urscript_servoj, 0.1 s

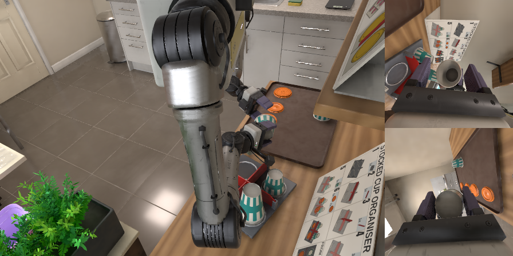R joints 10 24 -97 106 -72 -44 -1, 178 83 212, 62 74 -25, -16 -19 -97, 55. L joints -9 60 -82 112 -105 -49 39, 157 202 205, 77 -58 -26, 23 -13 96, 72. Torso joints 651. Base. Camera 190 -671 896, -27 71 -65, 96 26 -11
servoj([0.1687, 0.4270, -1.6916, 1.8458, -1.2622, -0.7720, -0.0160]) # right
rq_move(106) # right
servoj([-0.1509, 1.0388, -1.4230, 1.9582, -1.8336, -0.8528, 0.6828]) # left
rq_move(58) # left
set_torso([0.651])
set_base([0.000, 0.000, 0.0000])

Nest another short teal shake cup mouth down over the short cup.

servoj([0.2019, 0.4423, -1.7084, 1.8948, -1.0750, -0.8183, -0.2867]) # right
rq_move(108) # right
servoj([-0.1366, 1.0924, -1.3542, 1.9813, -1.6392, -0.7651, 0.5066]) # left
